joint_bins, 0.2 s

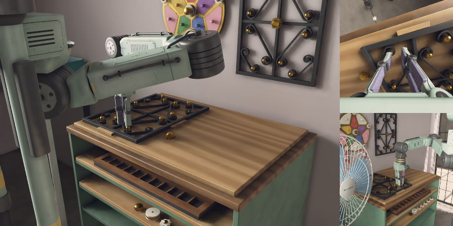R joints 52 101 -85 138 101 -85 103, 529 101 64, 0 0 -100, 28 96 0, 24. Torso joints 621. Base. Camera -136 -697 477, 70 62 -36, 66 -75 -2

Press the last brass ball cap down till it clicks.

127 126 124 128 124 129 128 50 128 128 128 128
